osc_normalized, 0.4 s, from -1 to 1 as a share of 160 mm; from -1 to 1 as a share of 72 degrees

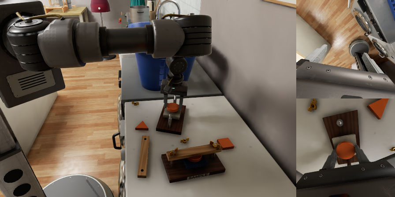R 521 -322 925, 0 0 -100, -58 81 0, 54. L 445 480 1266, 0 0 -100, 0 -100 0, 110. Base. Camera -47 -789 1450, 56 62 -55, 74 -67 -1

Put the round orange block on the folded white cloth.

[-0.004, -0.003, -0.053, 0.000, 0.000, 0.000, 0.10, 0.000, 0.000, 0.000, 0.000, 0.000, 0.000, -1.00, 0.000, 0.000, 0.000]
